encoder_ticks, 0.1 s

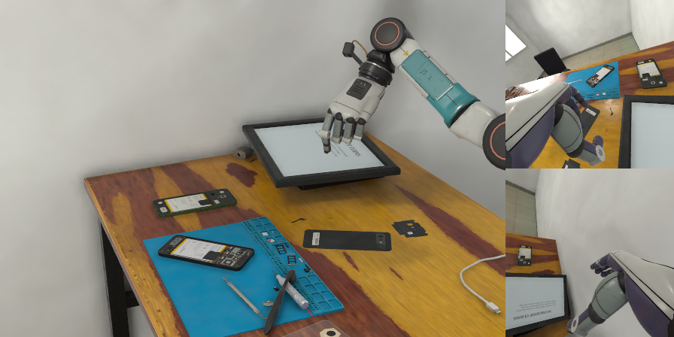R joints 109 22 -84 98 -108 91 -106, 541 13 493, 0 0 -100, 100 0 0, 93, tips 15 -10 122, 21 103 119, 4 105 123, -13 105 119, -28 101 98. L joints 16 22 -22 114 -13 -113 93, 473 253 148, 19 -7 -98, -26 -97 2, 36, tips 15 -10 113, 15 -85 114, 7 -36 87, -8 -31 79, -18 -32 70. Torso joints 481. Camera 44 1599 692, 38 -84 -39, -91 -40 -2
3291,2302,1091,3158,820,3081,844,93,15,-10,122,21,103,119,4,105,123,-13,105,119,-28,101,98,2235,2294,1796,3346,1906,768,3104,36,15,-10,113,15,-85,114,7,-36,87,-8,-31,79,-18,-32,70,481

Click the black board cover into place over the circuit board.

3291,2303,1092,3159,821,3081,843,93,15,-10,122,21,103,119,4,105,123,-13,105,119,-28,101,98,2164,2206,1841,3340,1768,735,3160,36,15,-10,113,15,-85,114,7,-36,87,-8,-31,78,-17,-32,71,481
